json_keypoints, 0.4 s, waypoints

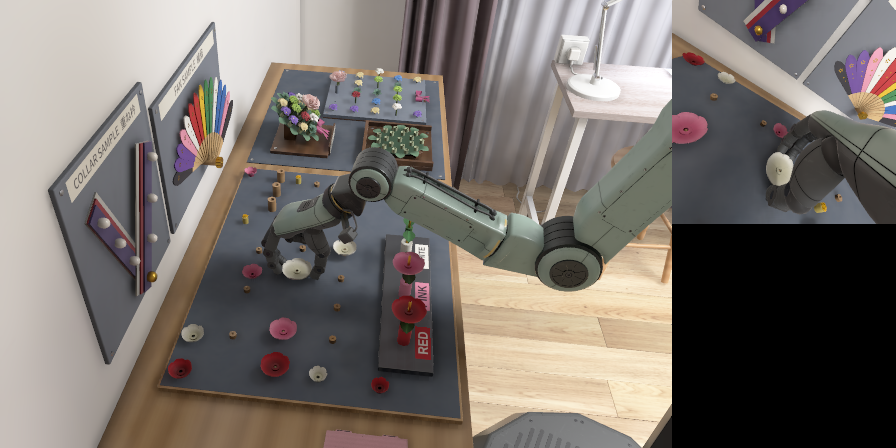R 658 180 36, 2 1 -100, 97 23 2, 51, tips 20 20 149, 31 90 150, 8 90 149, -13 48 75. Base. Camera 204 868 809, 37 -68 -63, -86 -50 4
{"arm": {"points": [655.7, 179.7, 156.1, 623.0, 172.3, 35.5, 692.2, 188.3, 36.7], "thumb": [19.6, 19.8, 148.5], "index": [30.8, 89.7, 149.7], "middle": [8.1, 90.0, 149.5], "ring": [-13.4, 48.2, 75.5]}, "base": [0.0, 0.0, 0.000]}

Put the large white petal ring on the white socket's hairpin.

{"arm": {"points": [655.8, 179.7, 158.0, 630.4, 174.1, 37.6, 684.9, 186.7, 38.5], "thumb": [19.6, 28.3, 147.5], "index": [30.7, 85.9, 148.9], "middle": [8.2, 86.9, 148.6], "ring": [-13.4, 49.2, 71.2]}, "base": [0.1, 0.0, 0.000]}
